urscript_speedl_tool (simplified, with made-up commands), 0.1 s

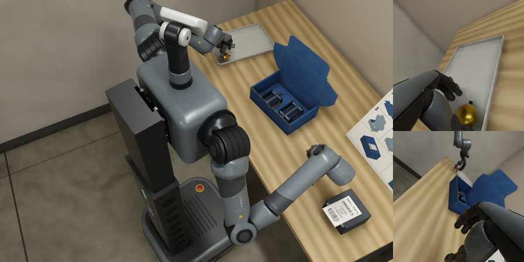R 377 1267 655, 12 99 11, -21 -9 97, 50, tips 17 14 124, 27 80 125, 6 80 125, -16 80 121. L 76 1373 1332, 0 100 -2, -38 -2 -93, 59, tips 17 -9 124, 27 -84 125, 6 -85 124, -13 -40 67. Base. Camera 2219, -4 84 54, 100 5 0

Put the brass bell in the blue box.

right: speedl(in_tool([0.000, 0.000, 0.000, 0.00, 0.00, 0.00]), a=5)
right: rq_move(121)
right: set_thumb([0.000, 0.000, 0.000])
right: set_index([0.000, 0.000, 0.000])
right: set_middle([0.000, 0.000, 0.000])
right: set_ring([0.000, 0.000, 0.000])
left: speedl(in_tool([0.000, 0.002, 0.082, 0.00, 0.00, 0.00]), a=5)
left: rq_move(96)
left: set_thumb([0.000, 0.000, 0.000])
left: set_index([0.000, 0.000, 0.000])
left: set_middle([0.000, 0.000, 0.000])
left: set_ring([0.000, 0.000, 0.000])
set_base([0.000, 0.000, 0.00])
